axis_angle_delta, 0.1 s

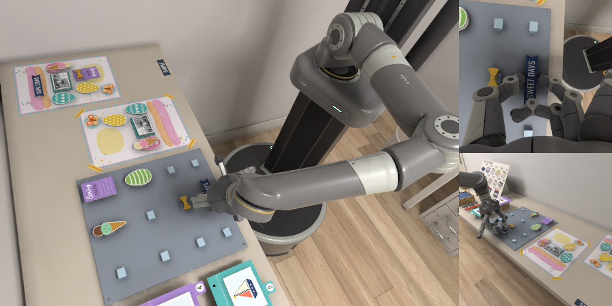R 544 10 851, -20 -47 -86, -94 34 3, 26, tips 0 -33 176, 30 126 155, 0 16 178, -30 -25 119. Camera 916 242 1631, -52 -31 -80, -69 70 18

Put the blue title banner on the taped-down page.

position: -0.1 0.0 -0.1; rotation: 0.53 0.82 -0.21 0.3; gripper: 1.9; thumb: 0.0 0.2 0.0; index: 0.0 0.0 0.0; middle: 0.0 -0.6 -0.2; ring: 0.0 0.0 0.0
